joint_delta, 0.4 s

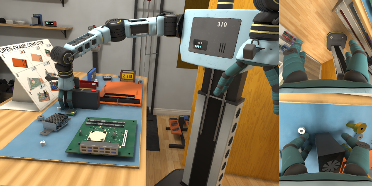R joints 81 47 -103 59 -93 83 -30, 524 -425 36, -18 -18 -97, -70 -67 25, 80, tips 19 -49 131, 19 48 131, -19 48 131, -19 -48 131. L joints 105 68 -92 122 102 -97 145, 394 249 243, 0 0 -100, 0 -100 0, 112, tips 19 66 131, 19 -66 131, -19 -66 131, -19 66 131. Torso joints 747. Base. Camera 885 366 396, -67 -65 -35, -71 70 6

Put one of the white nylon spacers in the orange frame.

R495475503450507506473499t500500500i500500500m500500500r500500500 L500499500499500500500500 B500500500
